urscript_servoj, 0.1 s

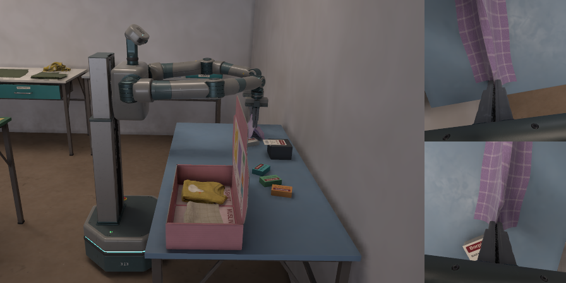R joints 94 8 -94 55 -85 89 -39, 758 -43 88, 0 0 -100, 100 -7 0, 3. L joints 96 22 -100 59 -82 87 -58, 774 197 86, 0 0 -100, -100 7 0, 3. Torso joints 610. Base. Camera 405 -2135 752, 5 94 -34, 100 -4 3
servoj([1.6397, 0.1419, -1.6462, 0.9648, -1.4818, 1.5488, -0.6835]) # right
rq_move(250) # right
servoj([1.6763, 0.3824, -1.7375, 1.0286, -1.4238, 1.5101, -1.0041]) # left
rq_move(250) # left
set_torso([0.610])
set_base([0.000, 0.000, 0.0000])

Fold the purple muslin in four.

servoj([1.6767, 0.1472, -1.6328, 0.9745, -1.4627, 1.5871, -0.6778]) # right
rq_move(249) # right
servoj([1.7128, 0.3833, -1.7263, 1.0303, -1.4091, 1.5517, -1.0025]) # left
rq_move(249) # left
